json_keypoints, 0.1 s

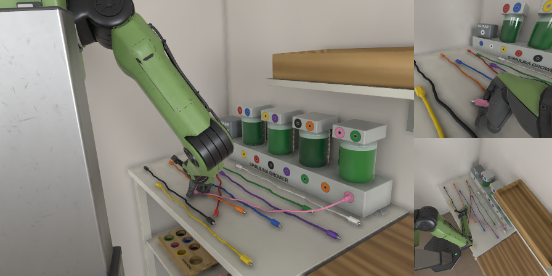R 350 -346 -1, 34 33 -88, 70 -72 0, 8, tips 18 30 107, 18 63 107, 7 43 73, -10 40 64. Base. Camera -677 -236 508, 95 -16 -28, -18 -98 -6
{"arm": {"points": [310.0, -385.8, 104.6, 340.2, -336.3, -1.4, 360.1, -356.7, -1.4], "thumb": [17.6, 29.6, 106.5], "index": [17.7, 63.3, 107.5], "middle": [6.7, 42.8, 72.5], "ring": [-10.1, 40.4, 64.0]}, "base": [0.0, 0.0, 0.000]}

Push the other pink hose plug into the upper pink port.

{"arm": {"points": [310.4, -384.9, 102.6, 340.3, -335.2, -3.5, 360.6, -356.0, -3.5], "thumb": [17.4, 29.4, 106.8], "index": [17.5, 63.1, 107.7], "middle": [6.7, 43.1, 73.7], "ring": [-10.1, 40.4, 66.3]}}
